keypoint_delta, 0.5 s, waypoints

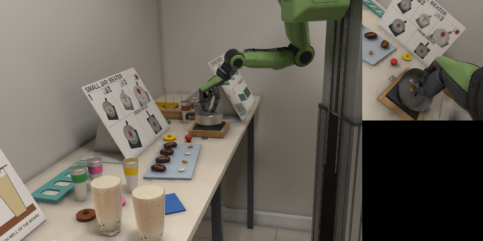R 96 407 1540, 0 100 -1, -99 0 16, 8, tips 15 30 124, 15 61 125, 6 45 62, -10 43 55. Base. Camera 510, -1 28 96, 100 5 0

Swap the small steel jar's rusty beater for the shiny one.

R499512500492501500508501498t502515495i502486495m500500500r500500500
